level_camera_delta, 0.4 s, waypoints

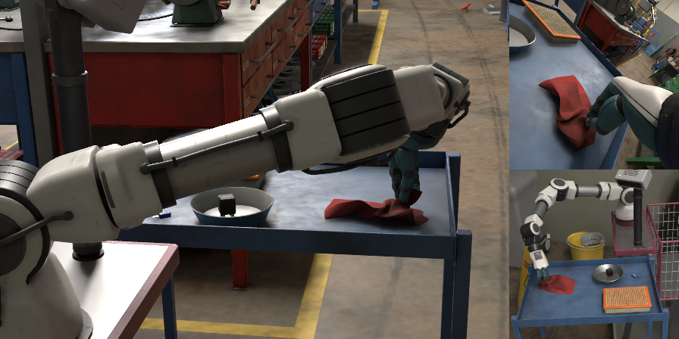R 241 529 1397, 0 100 0, -20 0 98, 0, tips 16 33 123, 21 45 124, 7 45 124, -13 47 121. Camera 576, -1 32 95, 100 3 0

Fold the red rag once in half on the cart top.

R517495535500499500500t502528488i498484492m498492496r500500500
